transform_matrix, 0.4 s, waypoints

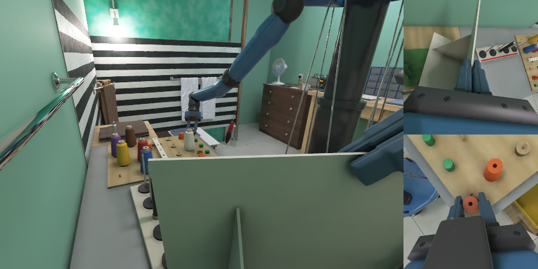R 135 -660 32, 49 36 -79, 59 -81 0, 31. L 710 133 353, 41 -60 -69, -70 -69 18, 7. Base. Camera 937 132 443, -70 -62 -36, -67 74 2
right matrix: 0.638 0.590 0.494 0.135 0.470 -0.807 0.358 -0.660 0.610 0.004 -0.793 0.032; gripper: 0.031
left matrix: 0.582 -0.702 0.411 0.710 -0.406 -0.688 -0.601 0.133 0.705 0.183 -0.686 0.353; gripper: 0.007
base: 0.000 0.000 0.000

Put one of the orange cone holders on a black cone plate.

right matrix: 0.671 0.533 0.515 0.163 0.421 -0.846 0.327 -0.645 0.610 -0.002 -0.792 0.075; gripper: 0.000
left matrix: 0.582 -0.702 0.411 0.710 -0.406 -0.688 -0.601 0.133 0.704 0.183 -0.686 0.354; gripper: 0.000
